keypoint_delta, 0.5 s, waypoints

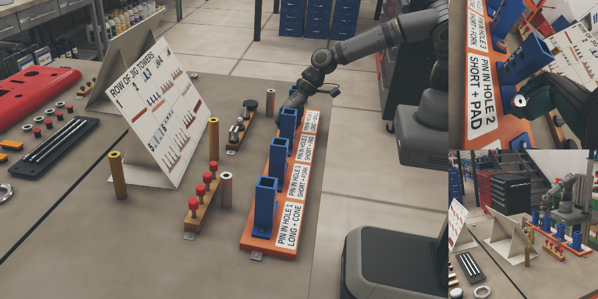R 193 590 1031, -1 100 -1, -90 -1 -43, 22, tips 13 19 105, 18 54 106, 4 54 105. Base. Camera 1521, 0 54 84, 100 0 0

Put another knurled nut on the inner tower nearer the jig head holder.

R499501499489500477513501523t503518495i498487495m500494497 B500500500
